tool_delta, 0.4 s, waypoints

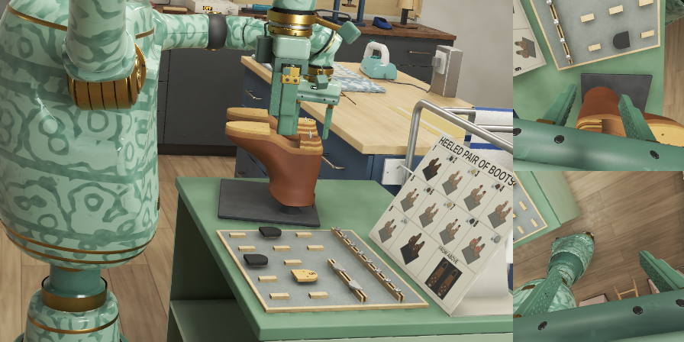R 62 270 1214, 0 100 0, 8 0 -100, 110. L 169 451 1904, -1 100 1, -98 -1 19, 60. Base. Camera 702, 3 28 96, 99 -10 0

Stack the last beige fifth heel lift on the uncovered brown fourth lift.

R500500500500500500500 L599481529500500437500 B500500500
